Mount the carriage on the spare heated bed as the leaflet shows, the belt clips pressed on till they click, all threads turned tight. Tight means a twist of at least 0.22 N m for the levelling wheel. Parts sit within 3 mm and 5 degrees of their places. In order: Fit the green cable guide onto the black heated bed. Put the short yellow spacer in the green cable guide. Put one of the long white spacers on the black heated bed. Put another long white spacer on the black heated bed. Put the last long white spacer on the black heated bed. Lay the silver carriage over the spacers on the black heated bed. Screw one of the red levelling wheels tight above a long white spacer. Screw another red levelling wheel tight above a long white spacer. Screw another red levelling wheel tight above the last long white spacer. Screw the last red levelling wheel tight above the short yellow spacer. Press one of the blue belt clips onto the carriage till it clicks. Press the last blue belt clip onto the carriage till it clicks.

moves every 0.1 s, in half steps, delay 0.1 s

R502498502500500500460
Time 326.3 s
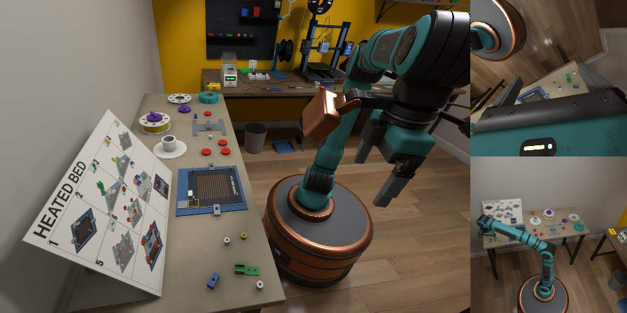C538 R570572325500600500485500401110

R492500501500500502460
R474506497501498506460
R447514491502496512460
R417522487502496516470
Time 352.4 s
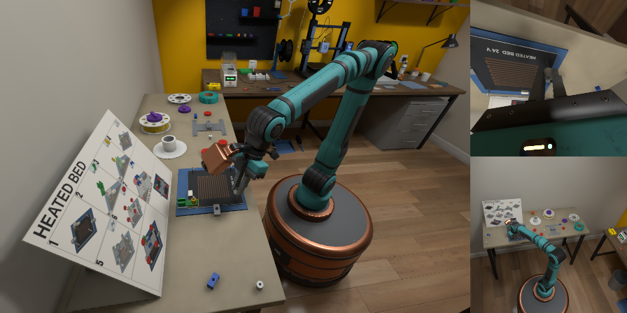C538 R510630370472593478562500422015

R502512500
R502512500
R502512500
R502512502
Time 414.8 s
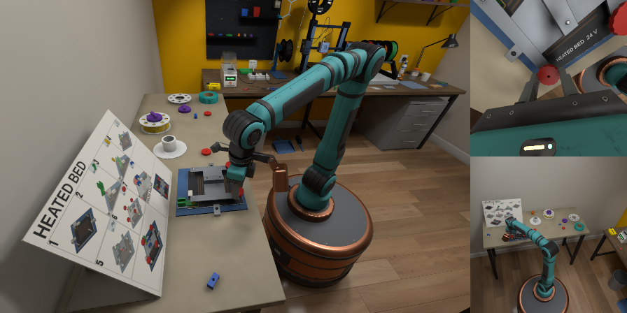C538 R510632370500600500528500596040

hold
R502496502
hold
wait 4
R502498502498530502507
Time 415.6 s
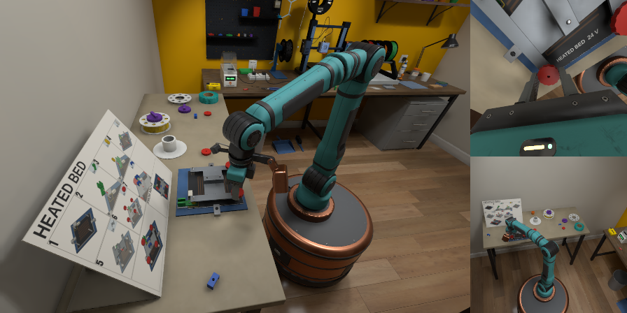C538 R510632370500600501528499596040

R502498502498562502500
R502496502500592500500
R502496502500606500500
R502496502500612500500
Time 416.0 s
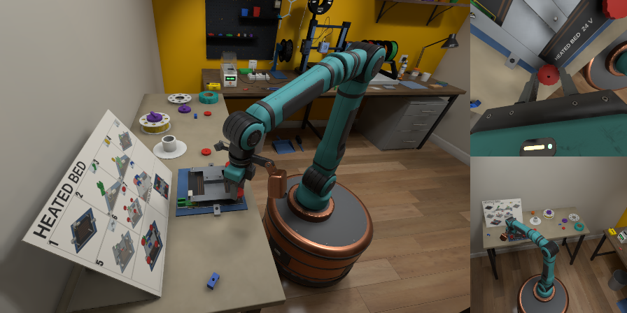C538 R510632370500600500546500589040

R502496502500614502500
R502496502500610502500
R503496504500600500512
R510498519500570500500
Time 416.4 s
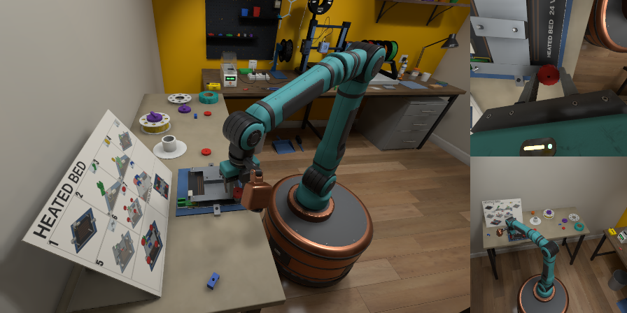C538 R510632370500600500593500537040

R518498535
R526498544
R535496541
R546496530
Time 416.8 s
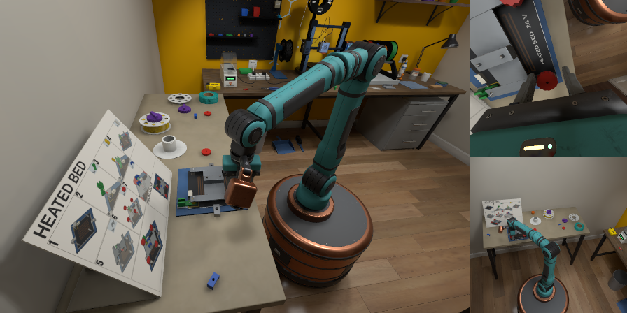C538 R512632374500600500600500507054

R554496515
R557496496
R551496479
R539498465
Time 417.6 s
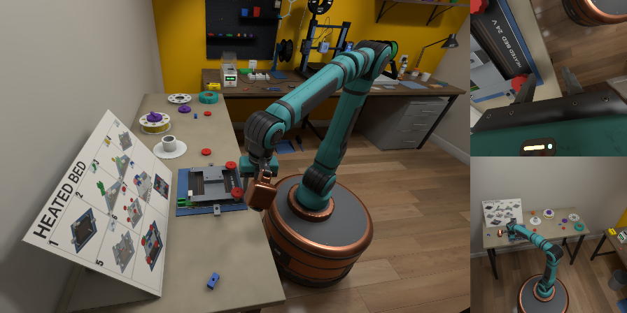C538 R525633372500600501600500507052

R471498458
R457498472
R447498487
R447498507
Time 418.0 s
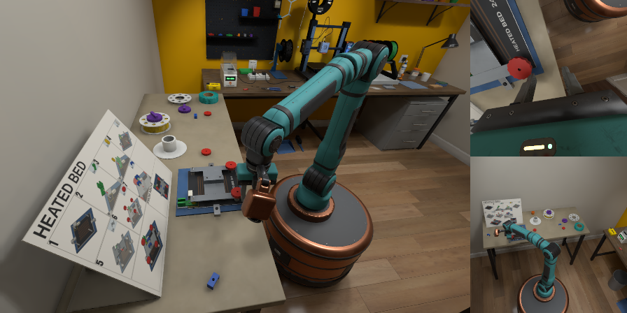C538 R523633365501600500600499507051

R452498524
R466498540
R479498552
R494498558
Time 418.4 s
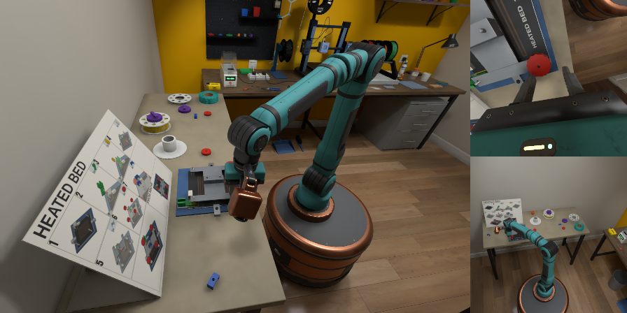C538 R514633365501600499600500508053

R503498557
R515498550
R531498542
R546498530
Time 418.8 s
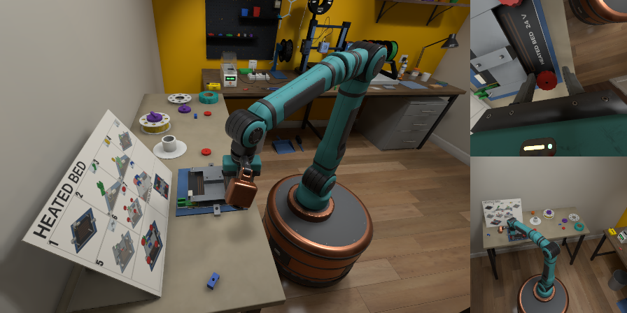C538 R512633374500600500600500507053

R554498515
R557498496
R549498480
R539498465
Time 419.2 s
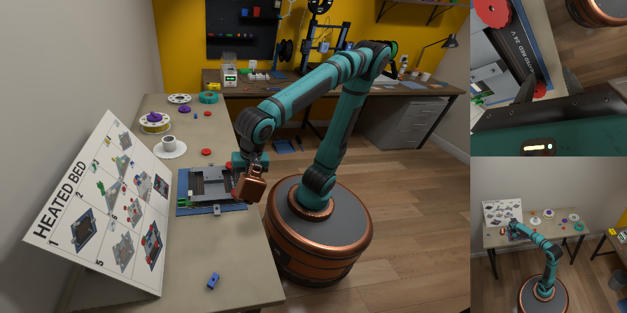C538 R519633378500600500600500507052

R525498451
R511498445
R499498443
R487498450
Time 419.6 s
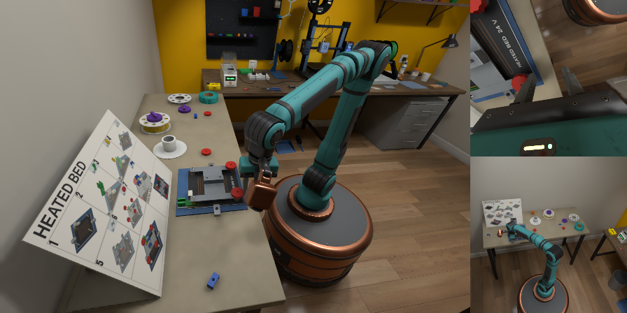C538 R525633372500600501600500507051

R472498456
R458498470
R447498487
R449498507
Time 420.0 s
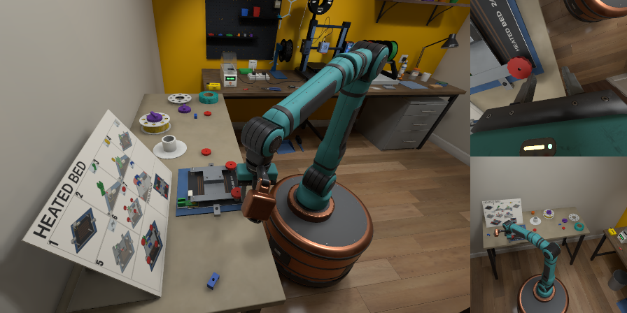C538 R521633364501600500600499507052

R453498522
R464498540
R479498554
R494498558
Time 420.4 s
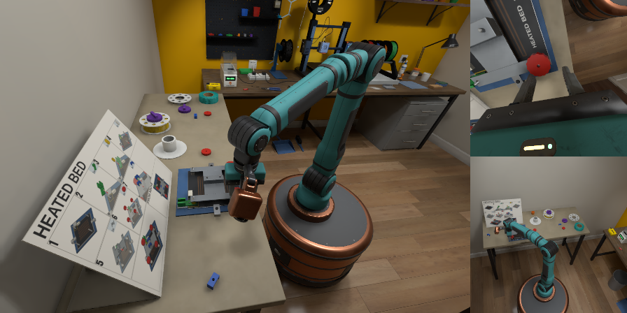C538 R513633366500600499600500508053

R504498557
R515498550
R531498542
R546498530
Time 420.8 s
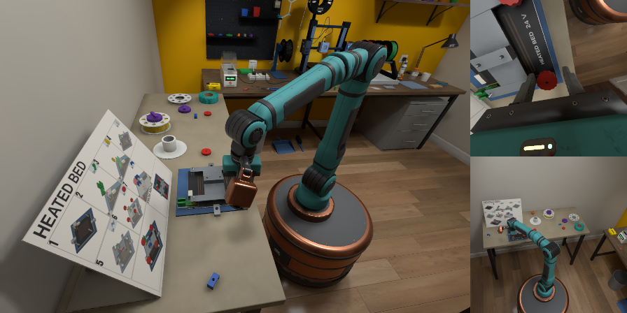C538 R512633374500600499600500508053

R555498513
R555498495
R549498480
R539498465
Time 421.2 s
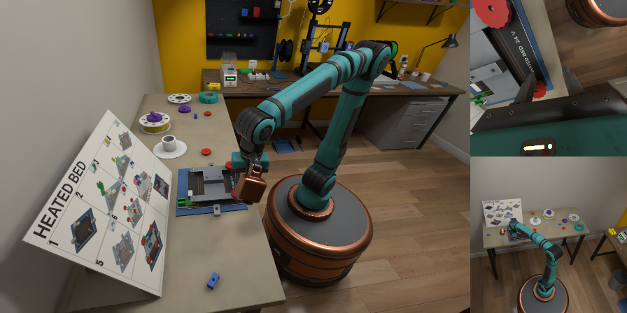C538 R519633378500600500600500507053

R527498451
R514498441
R504498440
R492498442
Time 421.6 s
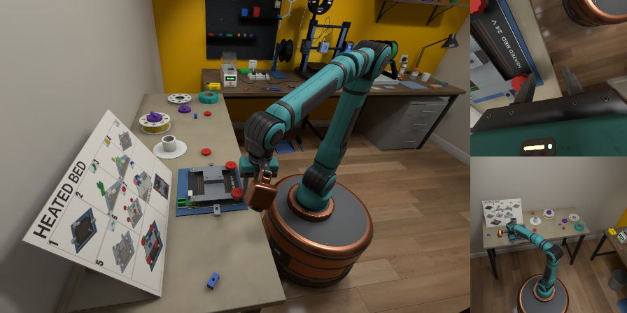C538 R524633373500600501600500507052

R474498450
R456498464
R446498483
R443498504
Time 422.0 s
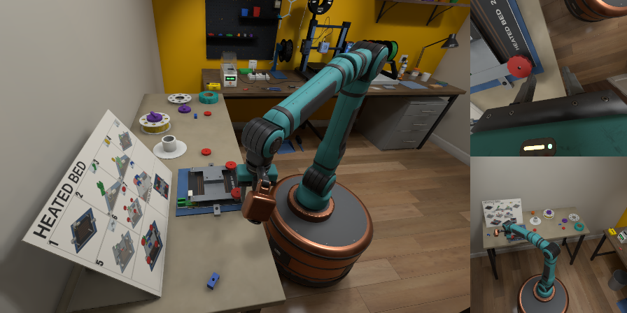C538 R521633363500600500600500507052

R448498525
R460498541
R475498549
R489496539
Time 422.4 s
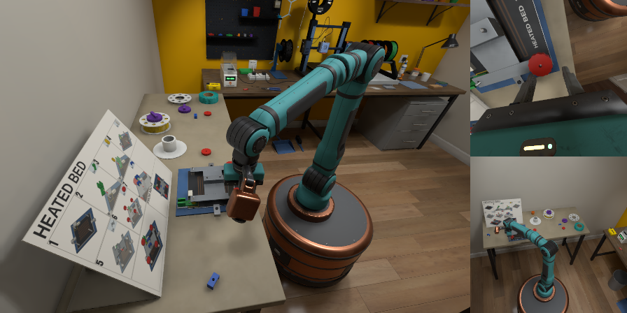C538 R513633365501600500600499508052

R497496524
hold
hold
hold
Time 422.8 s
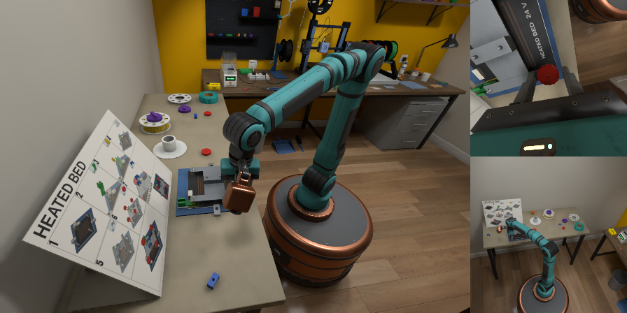C538 R511633370500600500600500508052

R502498502500538500486
R502498500500576500500
R502498500500612500500
R502498500500630502495
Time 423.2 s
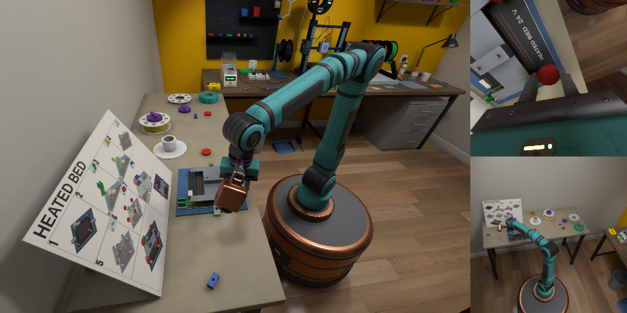C538 R510633370500600500599500483041

R502498500500638500500
R502498500500640500500
R502498502502640500500
R502498502502634500500
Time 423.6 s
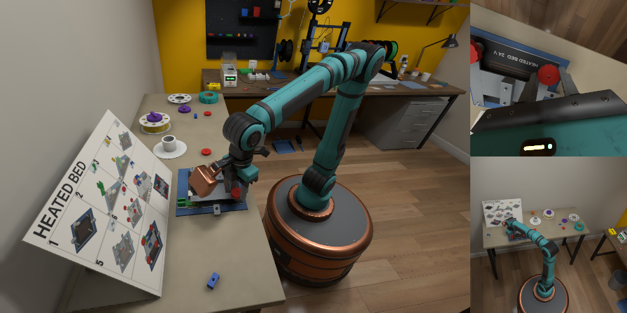C538 R511633370500600500559500419041

R502498502502610500500
R502498502500474500500
hold
hold
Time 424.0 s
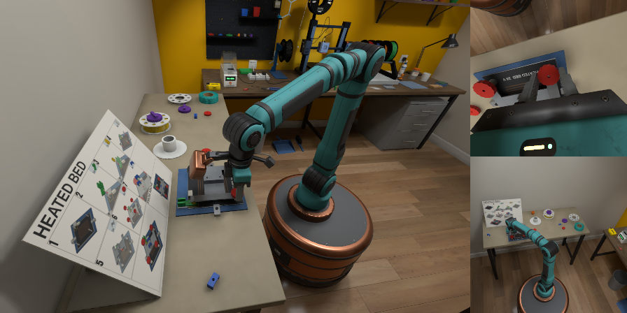C538 R510633370501600500520500402040

hold
hold
R502496502498512500504
R502496502500530500500
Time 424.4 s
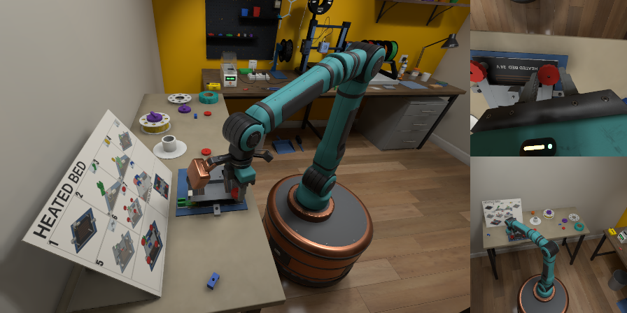C538 R510633370501600500543500410040

R502496502500546500500
R502496502500550500500
R502496502500552500500
R502496502500550502500
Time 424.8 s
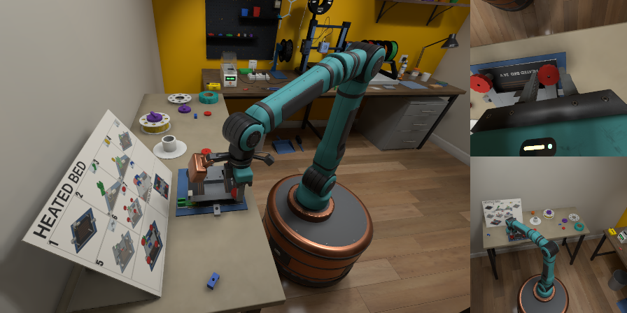C538 R510633370501600500525500403040

R502496502500536502500
hold
hold
R502496502500504500500
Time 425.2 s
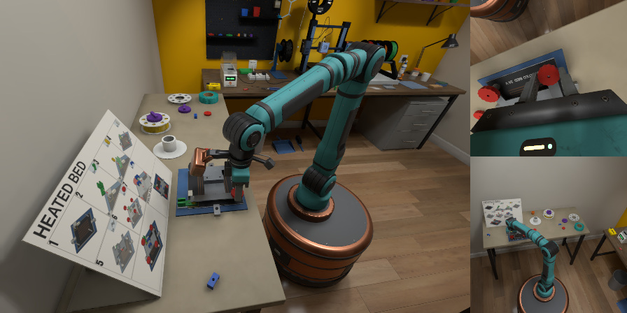C538 R510633370500600500504500400040

hold
hold
R502498502500500500500
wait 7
R502498502500500500510
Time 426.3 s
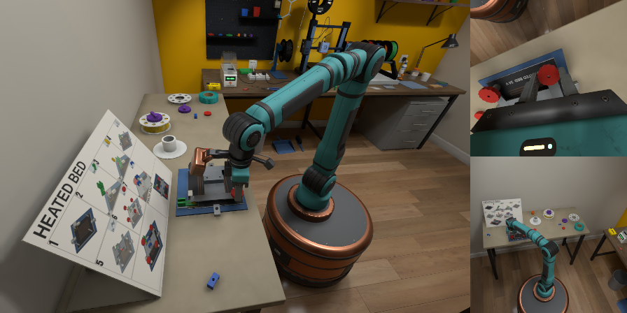C538 R510633370501600499503499400040

R502498502500500500509
hold
hold
R502492500
R501472504500502502500
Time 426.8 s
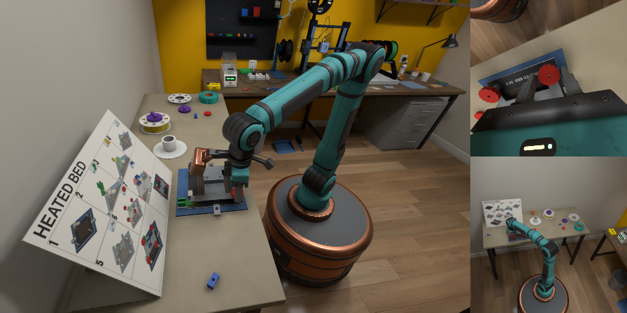C538 R510633370501600500503499400049

R500452514499502504506
R490438543501502508500
R481442578500504514500
R469460615501506522500
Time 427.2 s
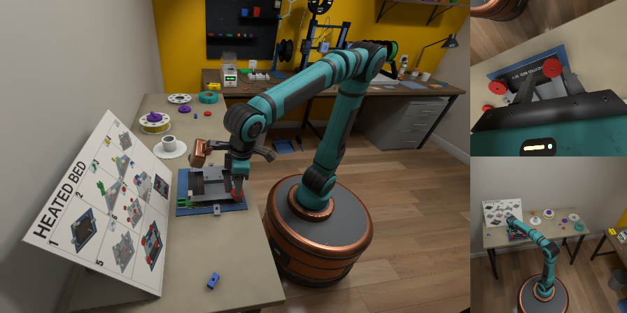C538 R509626374498600500502500400055

R463478642501506526500
R459490656500506528500
R458494662500506528500
R458496662501506526500
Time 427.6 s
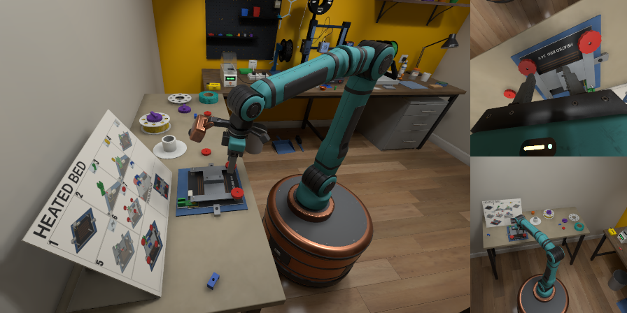C538 R503623396485599499499499400055

R458498664503506523500
R460498664504508519500
R460498664502508514500
R462498664503508510500
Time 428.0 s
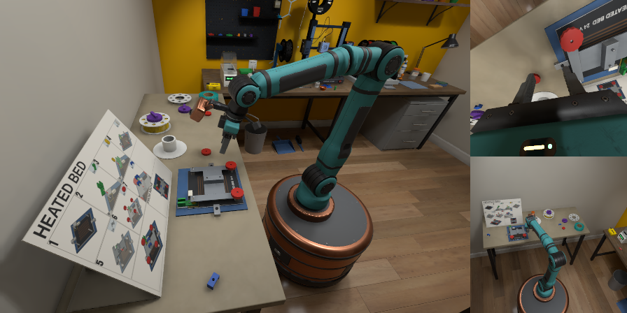C538 R495623422473596500495499400055

R462498664503506508500
R462498664503506504500
R462498662502506502500
R464498663502508498500
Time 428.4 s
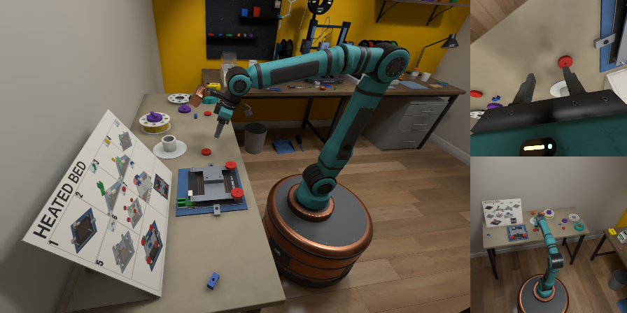C538 R489622449469595502491499400055

R464498663501508496500
R466500663501508492500
R466500663500508488500
R466500663500506484500
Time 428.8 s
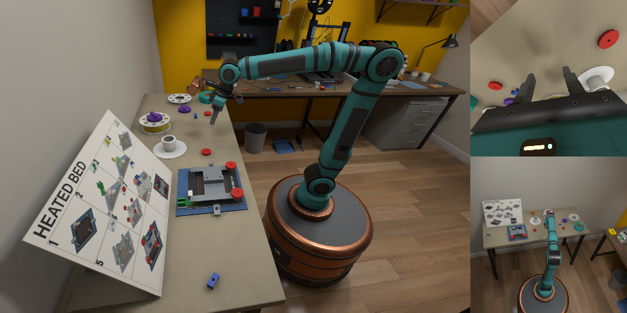C538 R482622475472596502487499401055

R468500663499506478500
R470500663497506473500
R471502660496508471500
R474506650496506471500
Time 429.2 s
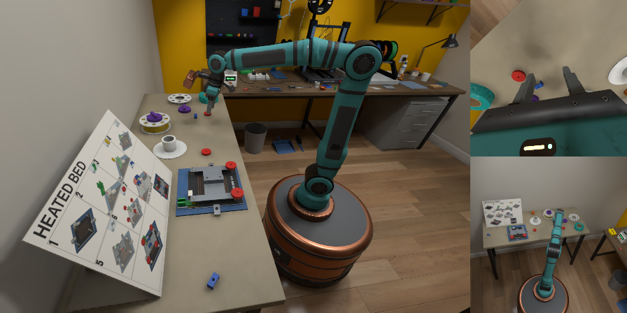C538 R476622501484599502484499401055

R477514630497506473500
R485530595499504480500
R490540559500502486500
R496540528
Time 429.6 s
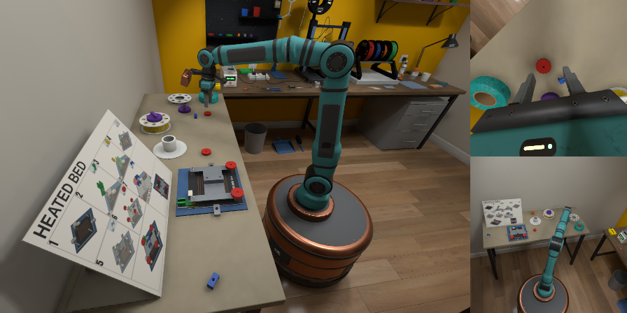C538 R472626521498600500481499402055

R499528510
R502516500
R502506498
hold
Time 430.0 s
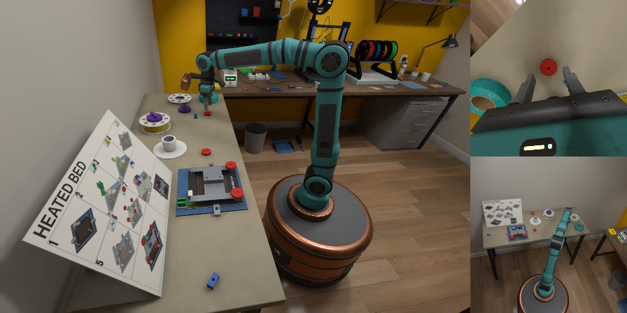C538 R472631523500600500481500402055

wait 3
R501498496
hold
R501498496
hold
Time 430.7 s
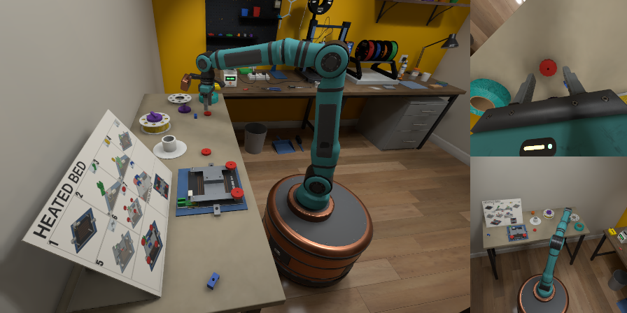C538 R472631523500600500481500402055

hold
R498518500
R496540501
R496554501
R498552502
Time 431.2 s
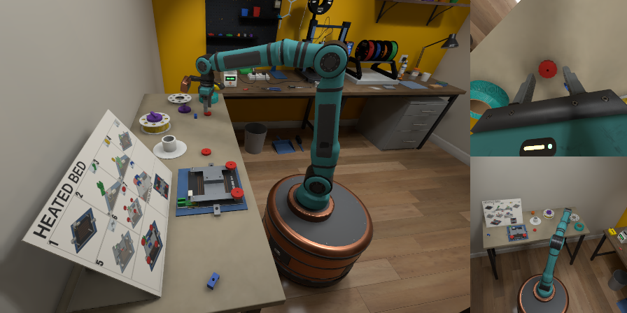C538 R472634523500600500481500402055

R502534500
R502518498500500502479
R502504498
hold
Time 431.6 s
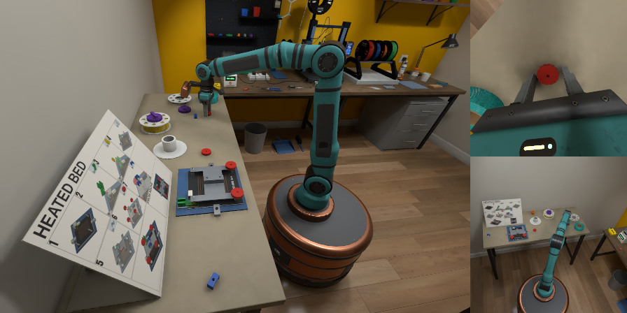C538 R471641523500600500481500402042

hold
R500494498
R501476496
R502458488500500500490
R502450456500502500500
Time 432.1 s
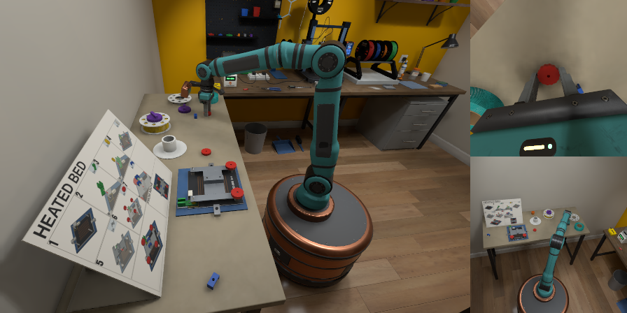C538 R471640523500600500481500402041

R499454415500504500500
R498466377500508500500
R497476352500508500500
R499484340500510500500
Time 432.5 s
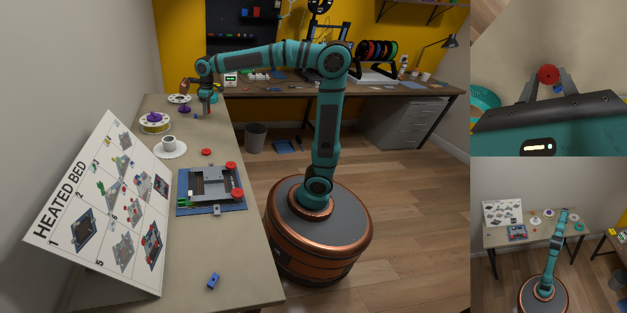C538 R471633513500600500479500402040

R500486337498508500500
R498488336498508500500
R498486336498508500500
R498486336498510500500
